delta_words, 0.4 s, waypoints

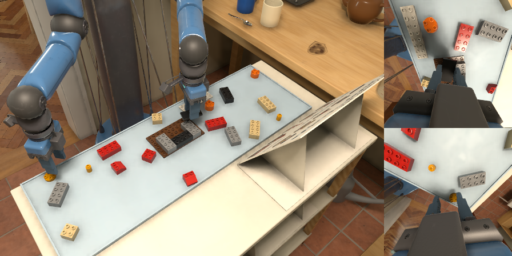R -350 740 540, 1 100 0, -15 0 -99, 41. L 18 725 732, 1 100 0, 37 0 -93, 31. Base. Camera 804, 2 74 67, 100 -3 0

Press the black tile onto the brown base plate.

R left 26 down 12 near 11 cw 4 tipleft 1 L left 65 down 14 near 19 tipnear 1 ccw 16 close 29 B500500500
